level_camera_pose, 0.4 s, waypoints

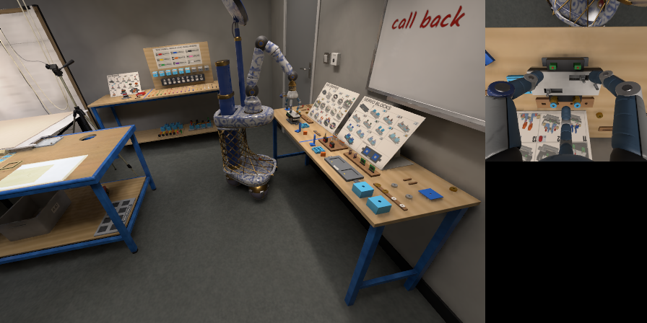R 354 561 1657, 1 100 1, 35 -1 94, 80, tips 0 -48 147, 41 24 147, -42 24 147. Base. Camera 1392, -5 53 85, 100 9 0
R588640664501600501535499594080t500500500i500500500m500500500 B500500500

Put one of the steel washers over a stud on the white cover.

R588640664501600501535499594103t500484502i514507502m486508502
